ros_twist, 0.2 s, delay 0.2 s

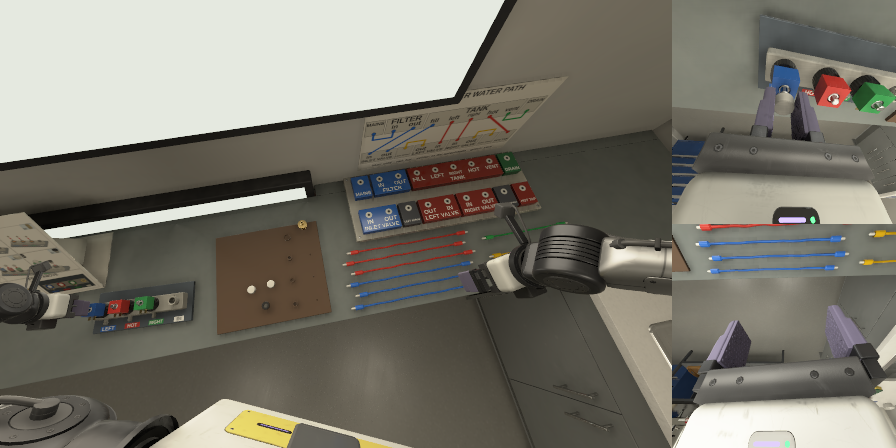R 370 -269 331, 7 5 -100, 52 -85 -1, 94. L 102 694 127, 1 0 -100, 34 -94 0, 23. Base. Head 12 69. Camera 215 12 837, 36 8 -93, 21 -98 0

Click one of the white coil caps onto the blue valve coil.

right_twist: {linear: {x: 0.000, y: 0.000, z: 0.000}, angular: {x: 0.00, y: 0.00, z: 0.00}}
right_gripper: {position: 0.094}
left_twist: {linear: {x: 0.002, y: 0.000, z: -0.021}, angular: {x: 0.00, y: 0.00, z: 0.00}}
left_gripper: {position: 0.000}
cmd_vel: {linear: {x: 0.000, y: 0.000}, angular: {z: 0.00}}
head: {pan: 0.00, tilt: 0.00}
